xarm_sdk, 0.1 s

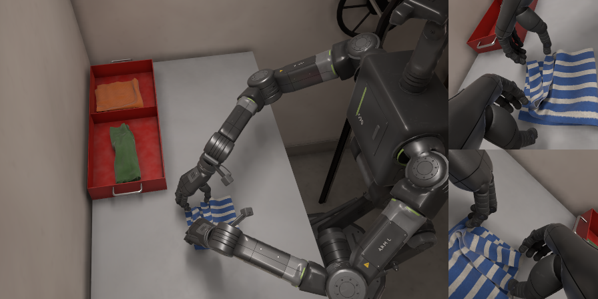R 561 6 56, -9 8 -99, 97 25 -7, 46, tips 15 16 124, 21 77 125, 4 77 125, -12 78 122, -28 80 110. L 542 139 57, -9 -5 -100, -62 79 2, 40, tips 15 -19 124, 21 -74 125, 4 -74 126, -12 -75 122, -28 -77 109. Base. Camera 583 721 1234, -9 -61 -79, -99 15 0
right.set_servo_cartesian([561.3, 6.5, 56.1, -176.2, -5.5, 104.0])
right.set_gripper_position(408)
right.move_thumb(15.4, 16.3, 124.3)
right.move_index(20.8, 77.3, 125.3)
right.move_middle(3.6, 77.4, 125.0)
right.move_ring(-12.4, 77.5, 121.6)
right.move_little(-27.9, 79.5, 109.5)
left.set_servo_cartesian([541.5, 139.4, 56.7, 179.1, -5.6, -141.7])
left.set_gripper_position(353)
left.move_thumb(14.9, -19.2, 124.2)
left.move_index(21.1, -74.0, 125.5)
left.move_middle(4.3, -74.3, 125.6)
left.move_ring(-12.1, -74.6, 121.7)
left.move_little(-27.6, -76.7, 108.9)
base.move(0.0, 0.0, 0.0)

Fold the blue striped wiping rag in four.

right.set_servo_cartesian([563.6, 5.9, 74.8, -177.8, -4.2, 103.7])
right.move_thumb(15.3, 16.4, 124.3)
right.move_index(20.8, 78.1, 125.4)
right.move_middle(3.7, 77.5, 124.9)
right.move_ring(-12.4, 78.1, 121.7)
right.move_little(-27.9, 79.7, 109.5)
left.set_servo_cartesian([543.1, 146.3, 75.4, 180.5, -3.6, -141.8])
left.set_gripper_position(356)
left.move_thumb(14.7, -19.0, 124.2)
left.move_index(21.1, -73.9, 125.5)
left.move_middle(4.3, -74.6, 125.4)
left.move_little(-27.5, -76.7, 108.9)
base.move(0.0, 0.2, 0.0)
